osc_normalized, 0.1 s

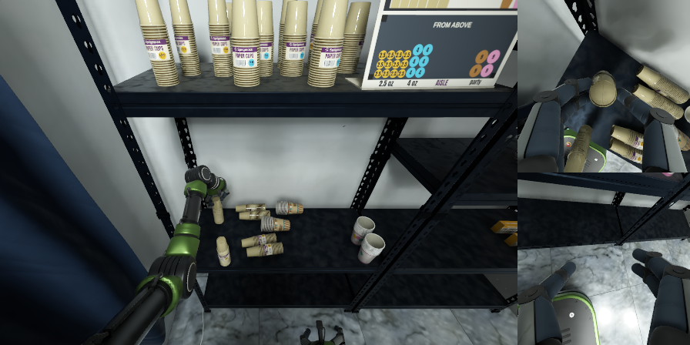R 308 -218 595, 59 -32 -74, -10 -94 32, 81, tips 0 -50 145, 12 48 147, -12 48 147. L 779 202 750, 23 16 -96, 48 -88 -3, 31, tips 0 24 145, 12 -24 146, -12 -23 147. Base. Head 0 38. Camera 119 0 1436, 79 0 -62, 0 -100 0

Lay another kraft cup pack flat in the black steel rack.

[0.000, 0.000, 0.000, 0.000, 0.000, 0.000, -0.29, 0.000, 0.000, 0.000, 0.000, 0.000, 0.000, 0.000, 0.000, 0.000, 0.001, -0.010, 0.006, 0.043, 0.001, -0.109, 0.74, 0.000, 0.000, 0.000, 0.000, 0.000, 0.000, 0.000, 0.006, 0.000, 0.000, 0.000, 0.000, 0.000, 0.000]
